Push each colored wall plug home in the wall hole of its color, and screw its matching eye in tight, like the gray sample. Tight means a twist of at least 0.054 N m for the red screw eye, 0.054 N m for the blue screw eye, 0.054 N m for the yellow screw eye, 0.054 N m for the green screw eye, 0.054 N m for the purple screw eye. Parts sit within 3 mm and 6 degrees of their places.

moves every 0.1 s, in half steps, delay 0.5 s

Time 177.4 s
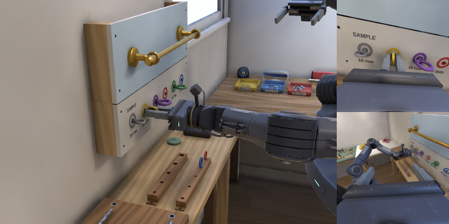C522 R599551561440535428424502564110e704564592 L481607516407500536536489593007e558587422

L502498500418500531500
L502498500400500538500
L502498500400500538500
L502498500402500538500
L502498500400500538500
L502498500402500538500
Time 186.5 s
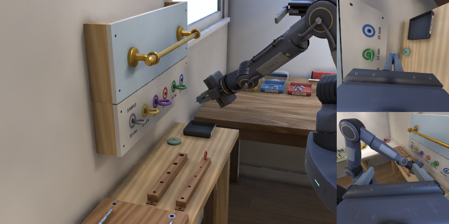C522 R599551561440535428424502564110e704564592 L524617571438552559551584480005e598537488

L485484525510480531500
L483486519510478529500
L487490511507482524500
L490492505505488516500
L494494498502494508500
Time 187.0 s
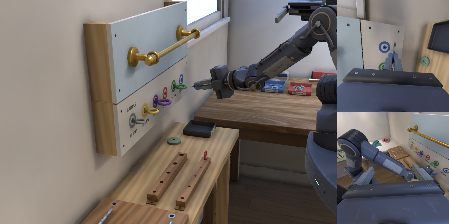C522 R599551561440535428424502564110e704564592 L522610587417525550523597491005e608546509

hold
hold
L502500498
L500500498
L496500500
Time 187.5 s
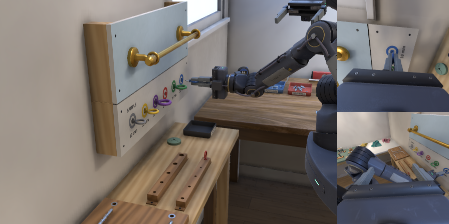C522 R599551561440535428424502564110e704564592 L518607592407501537501600499005e611558521

L492500500
L488500503
L486498503
L484498505
L484498503
hold
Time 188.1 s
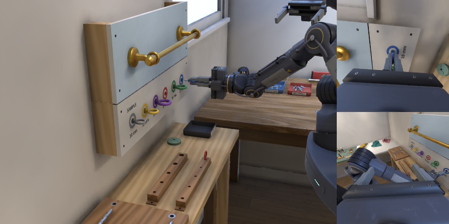C522 R599551561440535428424502564110e704564592 L517607592407500536500600500005e611559522

L498500500
hold
hold
L498500500457500517500
L500500498414500533500
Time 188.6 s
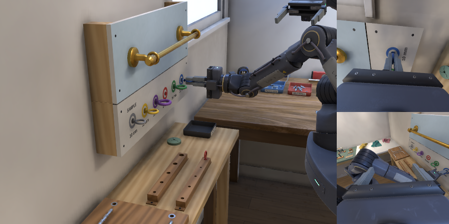C522 R599551561440535428424502564110e704564592 L514607593407500536500600500005e608561522

L500500498396500540500
L500500498392500543500
L500498498394500540500e533516520
L500498498392500541500
L500498498392500543500
L500498500394500542500
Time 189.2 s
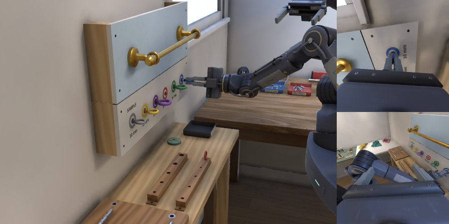C522 R599551561440535428424502564110e704564592 L514607593407500536489595470005e610561524

L500498500394500540500e529524518
L500498500396500540500
L500498500394502542500
L500498500394502540500
L500498500394500540500
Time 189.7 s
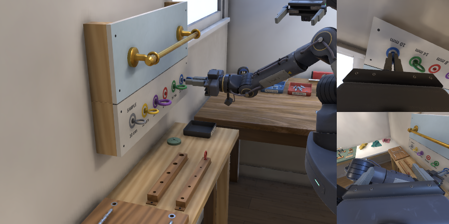C522 R599551561440535428424502564110e704564592 L514607593407500536464508407005e620566529

L500498500392500543500e523528517
L500500500394502542500
L500500500392502543500
L500500500392500543500
L500500500394500540535
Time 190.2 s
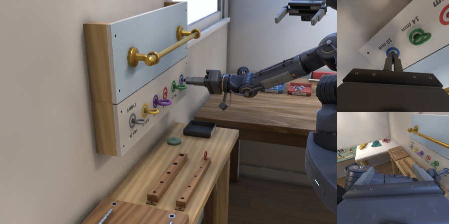C522 R599551561440535428424502564110e704564592 L513607593407501536476425438005e625570532

L500500500394500540500e515524509
L500500500408500536500
L500500500480502507500
L500496498561500476500e494490496
L500498496600500462500
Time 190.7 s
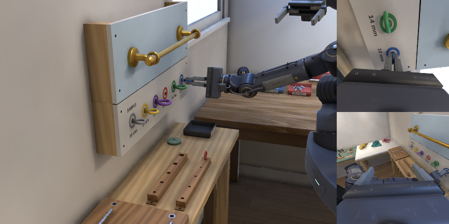C522 R599551561440535428424502564110e704564592 L513607593406500535512405530005e630576535

L500498496608500459500
L500498496610500457500
L500498498610500457500
L500500498606500460500e483482491
L500498498608500459500
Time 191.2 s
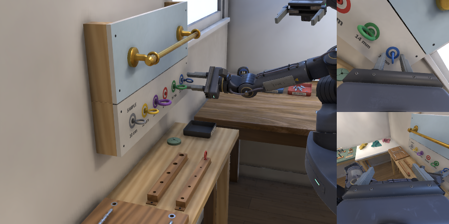C522 R599551561440535428424502564110e704564592 L513607594407500536524425562040e632579536

L502498498606500460500
L500498498608500457500
L500500498608502459500
L500498498608500459500e477484487
L502500498606500460500
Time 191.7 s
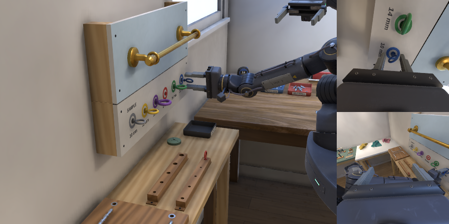C522 R599551561440535428424502564110e704564592 L513607593406500535488405470040e627573534

L502498498608500459500
L500498496608500459500
L500498498606502460500e473484484
L500498498606502460500
L500500498608500457500
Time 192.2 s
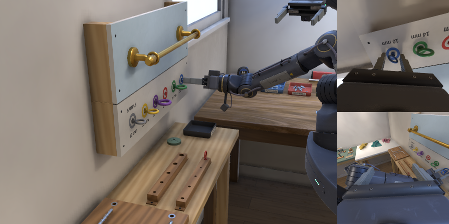C522 R599551561440535428424502564110e704564592 L513607593407500536465480409040e621568530

L500498498608500457500
L502498498608500459500e471492486
L502498498606500462500
L502500498608500459500
L500498498608500459500
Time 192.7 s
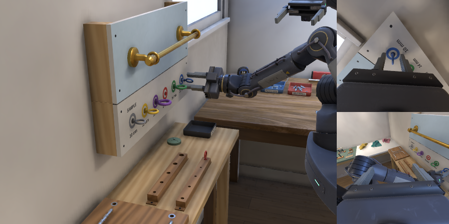C522 R599551561440535428424502564110e704564592 L513607593407500536479581446040e612562525

L500498498606500460500e469496482
L500498498606500460500
L502498498606500460500
L500498496606500460500
L500498498606500460460e469504482
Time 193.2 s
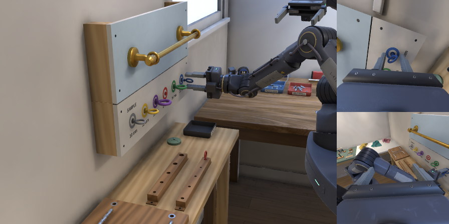C522 R599551561440535428424502564110e704564592 L513607593407500536515591539040e602560520

L500498498606500462500
L502498498602500464500
L500500496565500476500
hold
hold
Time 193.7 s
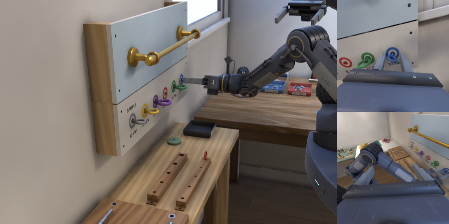C522 R599551561440535428424502564110e704564592 L513607593407500535535520592040e595560516

L502498498500500500500
hold
hold
L502498498457500517500
L502498498414500533500e533492520
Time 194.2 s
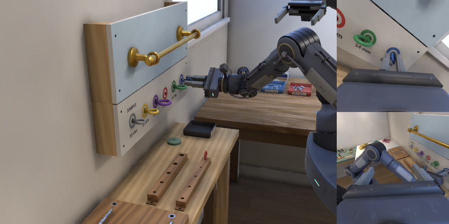C522 R599551561440535428424502564110e704564592 L513607593407500536531450581009e589561512

L502498498394500540500
L502498498394500540500
L502498498394500540500e539498522
L502498498394500540500
L502498498394500540500
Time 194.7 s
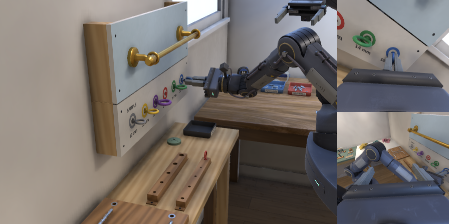C522 R599551561440535428424502564110e704564592 L513607593407500536534471589005e592560514

L502498498394500540500
L502498500392500543500e537508522
L502498500394500540500
L502498500394500540500
L502500500394500540500e535512520
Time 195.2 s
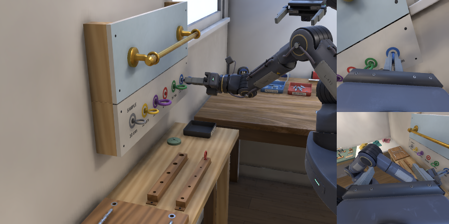C522 R599551561440535428424502564110e704564592 L513607593407500536528560575005e600560518

L502500500394500540500
L502500500392500541500
L502500500394500540500e533516518
L502500500394500540500
L502500498392500541500
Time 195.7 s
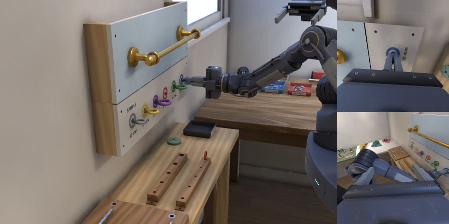C522 R599551561440535428424502564110e704564592 L513607593407500536496599488005e608561523

L502500498394502540500e529520518
L502500498392500541500
L502500498392500543500
L502500498394500542500
L502500498394500540500
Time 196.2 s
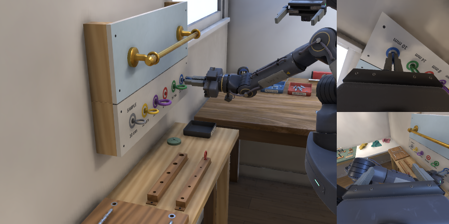C522 R599551561440535428424502564110e704564592 L513607593407500536467539414005e617565528

L502500498394500540500e523526515
L502500498392500541500
L502500498394500540500
L502500498392500541500
L502500498394500542500e519526511
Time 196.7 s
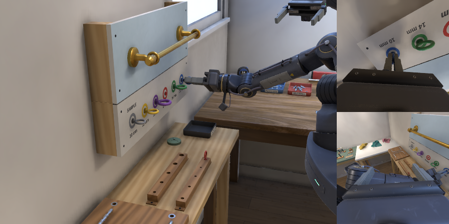C522 R599551561440535428424502564110e704564592 L513607594407500536474432431005e625571532

L502500498396500540535
L502500498392500541500
L502498498408500536500e512518507
L500498498479500509500
L500498498557500479500
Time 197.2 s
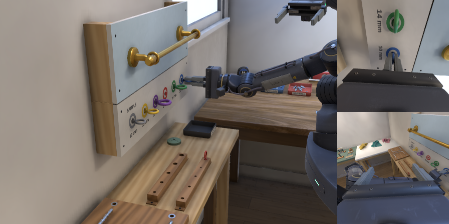C522 R599551561440535428424502564110e704564592 L513607594406500535504401512005e629575535

L500498496600500462500
L500498496610500457500e488482493
L500500498608500457500
L500498498606500460500
L500498496608500459500
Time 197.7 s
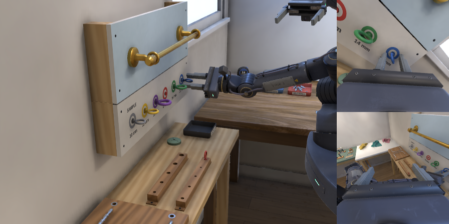C522 R599551561440535428424502564110e704564592 L513607594406500535526432569040e631579536

L500498496608500459500
L502498498606500460500e483482491
L500498498606500460500
L502500498608500459500
L500500498608500459500
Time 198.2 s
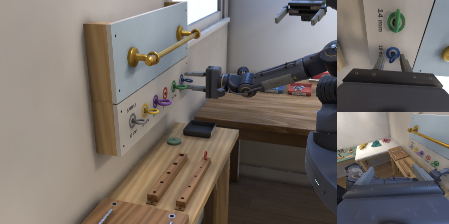C522 R599551561440535428424502564110e704564592 L513607594407500536496401490040e628575535

L500498498608502459500
L500498498608502457500e475482485
L500498498606500460500
L502498498608500457500
L500498498606500460500
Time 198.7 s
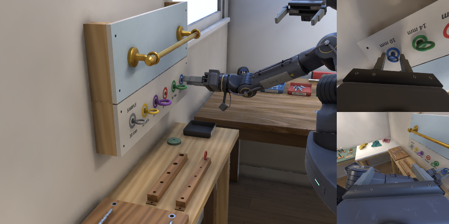C522 R599551561440535428424502564110e704564592 L513607594406500535467460414040e623569531

L500500496608500459500e471490486
L500498498608500459500
L502498498608502459500
L500498498608500459500
L502500498608500457500e469494484
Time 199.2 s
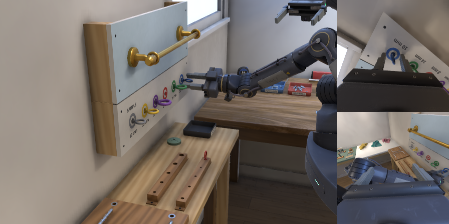C522 R599551561440535428424502564110e704564592 L513607594407500536471559425040e615564527

L502498498608500459500
L502498498606500460500
L500498498606500460500
L500498498606500460500e467500484
L500498498606500460500
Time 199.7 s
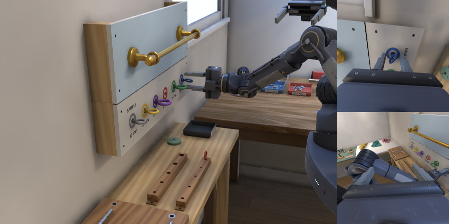C522 R599551561440535428424502564110e704564592 L513607594407500536504599510040e606561522

L500498498608500459460
L500498496608500459500
L502498498602500462500e471508484
L502498498565500476500
L502498498522500493500
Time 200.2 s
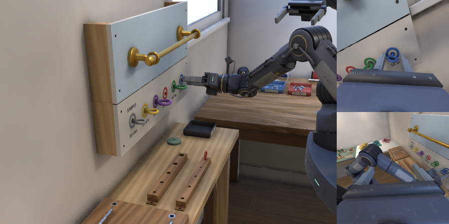C522 R599551561440535428424502564110e704564592 L513607594407500536533540585040e598560517

L500498498504500500500
hold
hold
hold
L502500498457500517500
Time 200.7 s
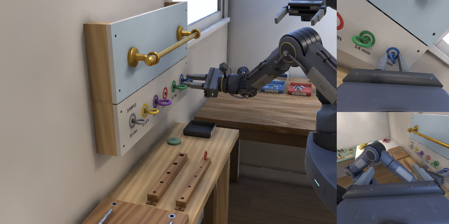C522 R599551561440535428424502564110e704564592 L513607594407500536531452582023e590561513

L500500498412500533500
L500500498394500540500
L500500498396500540500e540496524
L500500498392500541500
L502500498392500541500
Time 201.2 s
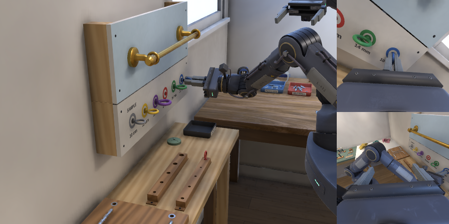C522 R599551561440535428424502564110e704564592 L513607594407500536531450581005e589561513

L502500498396500540500
L500500498396500540500e535506522
L500500498392500541500
L500500498392500541500
L500500498392500541500
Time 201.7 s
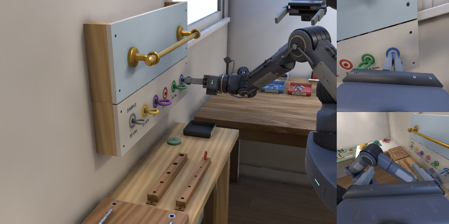C522 R599551561440535428424502564110e704564592 L513607594407500536532543584005e598560518

L500500498394500540500e535514520
L500500498396500540500
L500500498396500540500
L500500498392500541500
L500500498390500541500e533518518
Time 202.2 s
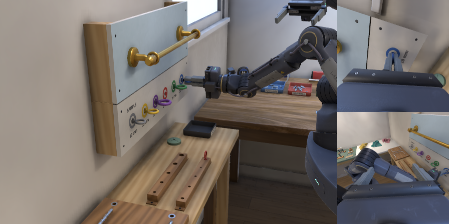C522 R599551561440535428424502564110e704564592 L512607594407500536503600508005e607561523

L500500498394500540500
L500500498396500540500
L500500498394500540500
L500500498392500541500
L500500500392500541500e525524517
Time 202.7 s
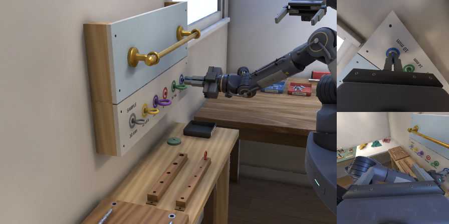C522 R599551561440535428424502564110e704564592 L512607594407500536470557424005e615564527

L500500500392500543500
L500500500394500540500
L500500498392500541500
L500500498394500540500e519524511
L500500498392500541500
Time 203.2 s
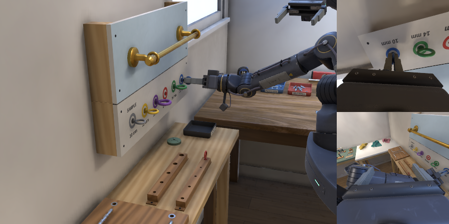C522 R599551561440535428424502564110e704564592 L512607594407501536469449420005e624571532

L500500500392500541500
L500500500392500541535e515522509
L500500500394502540500
L500500500406502536500
L500498498481500509500
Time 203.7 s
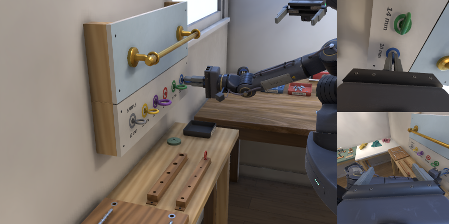C522 R599551561440535428424502564110e704564592 L512607594406500535496400491005e628575535

L502496496559500478500e496490496
L500498496598500462500
L500498498606500460500e488484493
L500498498608500459500
L502498498608500457500
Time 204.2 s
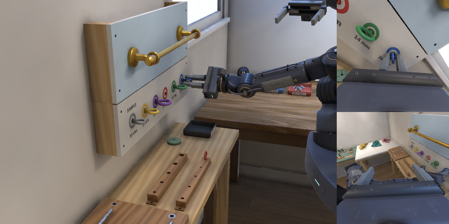C522 R599551561440535428424502564110e704564592 L512607594407500536529441576032e631580537

L500498496608500457500e485480491
L500498496608500459500
L500500498606500460500
L500498498608500457500
L502498498608500457500e481480489
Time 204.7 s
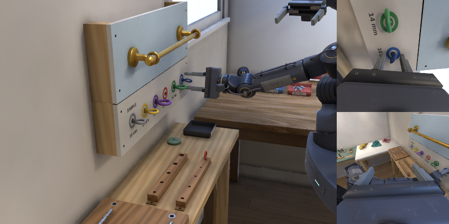C522 R599551561440535428424502564110e704564592 L512607594407500536504400509040e629577535

L500498498608500459500
L502498498606500460500
L500500498608500459500
L500498498606500460500
L500498498606502460500e475486485
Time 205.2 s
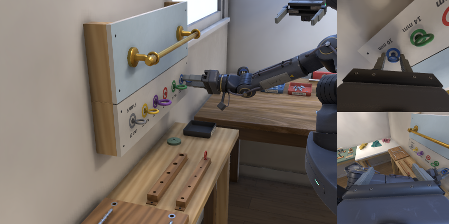C522 R599551561440535428424502564110e704564592 L512607594407500536471442424040e623571532

L502498498608502459500
L502500498606500460500
L500498498606500460500
L500498496608500459500e471490484
L500500496608500459500
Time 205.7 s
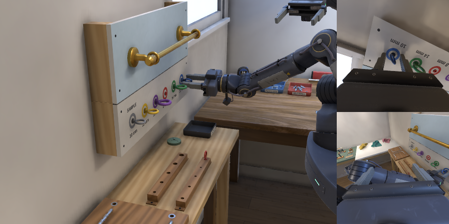C522 R599551561440535428424502564110e704564592 L512607594407500536469551420040e615565528

L502498498608500459500
L500498498608500457500
L500498498606502460500e469496484
L500498498606500462500
L502500498606500460500
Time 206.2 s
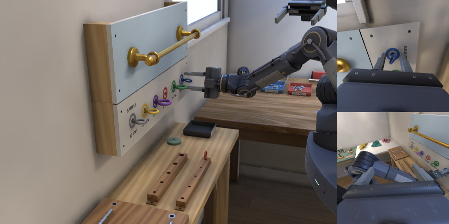C522 R599551561440535428424502564110e704564592 L512607594407500536496600491040e609562524

L500498498606500460500
L500498498608500459460e467502482
L500498498608500459500
L502498498600502462500
L502498496565500476500
